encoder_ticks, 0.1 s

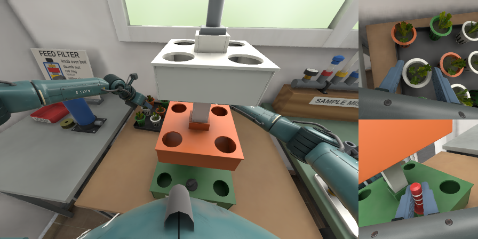R joints 65 27 -68 66 -41 100 -93, 422 -55 123, -69 67 -27, 69 72 -1, 15. L joints 95 38 -109 78 -88 39 9, 650 176 79, 50 -31 -81, -53 -85 0, 52. Torso joints 261. Base. Head 0 42. Camera 113 0 466, 74 0 -67, 0 -100 0
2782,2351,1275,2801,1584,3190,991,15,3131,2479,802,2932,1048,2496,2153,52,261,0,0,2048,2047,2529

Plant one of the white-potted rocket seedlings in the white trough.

2782,2351,1275,2801,1584,3190,992,0,3177,2483,801,2942,1081,2530,2145,51,261,0,0,2048,2047,2528
